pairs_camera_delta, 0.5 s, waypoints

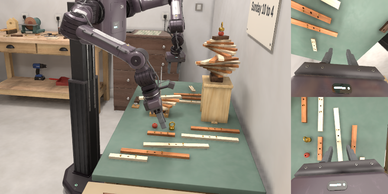R 72 105 1214, 35 88 32, -1 35 -94, 44. L 168 -155 1793, -7 82 58, -98 4 -17, 44. Base. Camera 627, 2 -94 -34

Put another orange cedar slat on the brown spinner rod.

R: position x=+3 y=+44 z=+21 rotation rx=+0.0 ry=-0.1 rz=+0.1 | L: position x=+69 y=+39 z=+17 rotation rx=+0.6 ry=-29.8 rz=-11.0 | base forward=+0 left=+0 turn_left=+0.0
